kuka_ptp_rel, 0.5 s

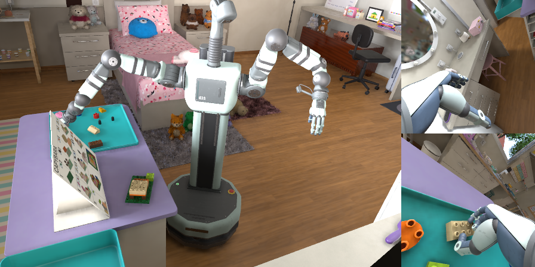R joints 136 53 -30 81 30 0 27, 300 -721 801, 0 -4 -100, -12 -99 4, 17, tips 14 18 90, 14 59 92, 5 36 62, -8 34 56. L joints 154 3 -86 121 -71 -20 -37, 324 458 1041, 0 0 -100, -100 0 0, 81, tips 13 10 103, 18 -89 104, 3 -90 105, -11 -90 102. Torso joints 662. Base. Camera 1516 100 1688, -84 -8 -53, -14 99 6

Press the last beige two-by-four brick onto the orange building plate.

R: PTP_REL {A1 2.31, A2 -0.96, A3 -1.58, A4 0.94, A5 0.26, A6 -0.68, A7 -0.32}
R: GRIP(0.8)
R: SET_thumb({thumb_x 1.0, thumb_y 2.2, thumb_z -1.0})
R: SET_index({index_x 1.4, index_y -3.6, index_z -1.0})
R: SET_middle({middle_x 0.7, middle_y 0.0, middle_z -3.4})
R: SET_ring({ring_x 0.0, ring_y 0.3, ring_z -3.2})
L: PTP_REL {A1 0.01, A2 0.06, A3 -0.01, A4 -0.03, A5 -0.01, A6 -0.01, A7 -0.02}
